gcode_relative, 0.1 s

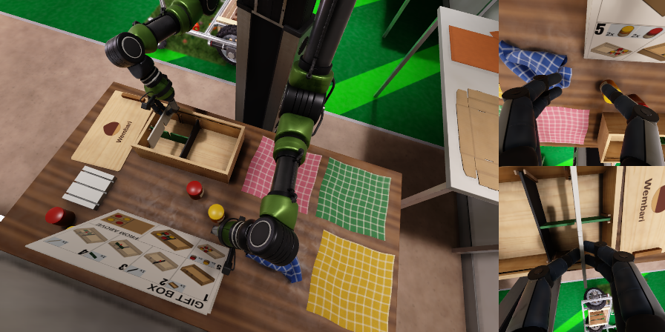R 321 -145 153, 3 -9 -100, 31 -95 10, 0, tips 0 -8 144, 12 8 146, -12 8 146. L 528 310 154, 0 0 -100, 26 -97 0, 59, tips 0 39 145, 12 -37 146, -12 -37 146. Base. Camera 590 344 813, -38 -18 -91, -57 82 7

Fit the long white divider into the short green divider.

T1 G91 G1 X-0.9 Y0.1 Z-0.8
T2 G91 G1 X0.0 Y0.0 Z0.0 A0.0 B0.0 C0.0 S59.5
